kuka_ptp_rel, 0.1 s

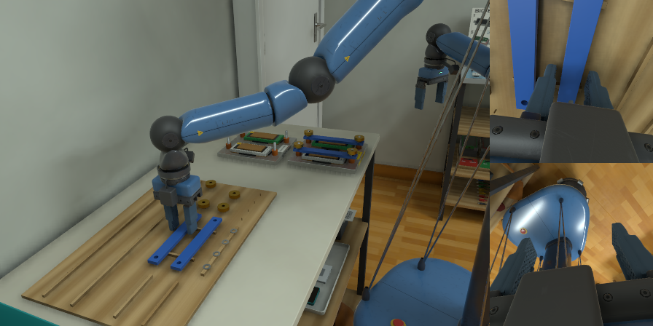R joints 16 -29 137 0 -108 -1, 243 -261 81, 0 0 -100, -26 -97 0, 94. L joints 60 41 43 0 -84 52, 366 714 31, 0 0 -100, 93 37 0, 37. Torso joints 713. Base. Camera -324 1152 567, 66 -61 -44, -70 -71 -6

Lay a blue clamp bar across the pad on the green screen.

L: PTP_REL {A1 -0.04, A2 -0.25, A3 0.41, A4 -0.06, A5 0.11, A6 0.05}
